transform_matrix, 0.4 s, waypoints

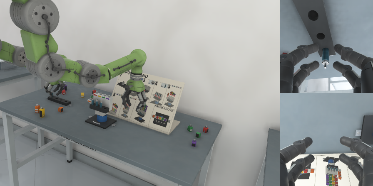R 571 -296 920, 0 0 -100, -4 100 0, 48, tips 19 -32 146, 18 32 147, -18 32 147, -18 -32 146. L 602 337 815, 8 36 -93, -98 21 0, 26, tips 18 21 147, 18 -21 146, -18 -21 147, -18 21 146. Base. Camera -450 -890 1442, 82 45 -35, 51 -85 9
right matrix: -0.999 -0.041 -0.001 0.571 -0.041 0.999 -0.002 -0.296 0.001 -0.002 -1.000 0.920; gripper: 0.048; thumb: 0.019 -0.032 0.146; index: 0.018 0.032 0.147; middle: -0.018 0.032 0.147; ring: -0.018 -0.032 0.146
left matrix: -0.198 -0.977 0.080 0.602 -0.907 0.214 0.363 0.337 -0.372 0.000 -0.928 0.815; gripper: 0.026; thumb: 0.018 0.021 0.147; index: 0.018 -0.021 0.146; middle: -0.018 -0.021 0.147; ring: -0.018 0.021 0.146
base: 0.000 0.000 0.000

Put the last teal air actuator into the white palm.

right matrix: -0.999 -0.041 -0.001 0.571 -0.041 0.999 -0.002 -0.297 0.001 -0.002 -1.000 0.920; thumb: 0.018 -0.031 0.147; ring: -0.018 -0.031 0.146
left matrix: -0.198 -0.977 0.084 0.602 -0.907 0.215 0.363 0.336 -0.372 -0.004 -0.928 0.809; thumb: 0.018 0.022 0.147
